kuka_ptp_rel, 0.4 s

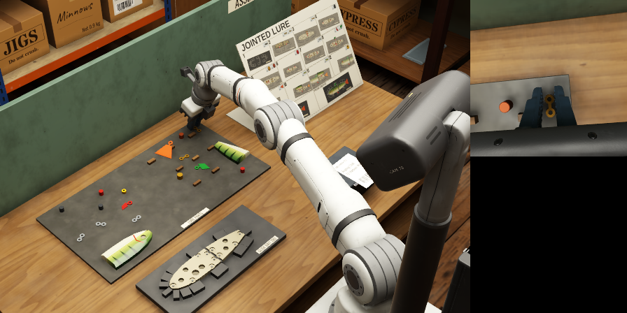R joints 20 73 36 8 52 -22, 847 -256 23, 34 -1 -94, -2 -100 0, 15. Torso joints 471. Base. Camera -351 843 1312, 52 -55 -66, -73 -69 0

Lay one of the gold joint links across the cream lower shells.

PTP_REL {A1 0.01, A2 -1.58, A3 1.35, A4 -0.01, A5 0.21, A6 0.02}
GRIP(9.9)
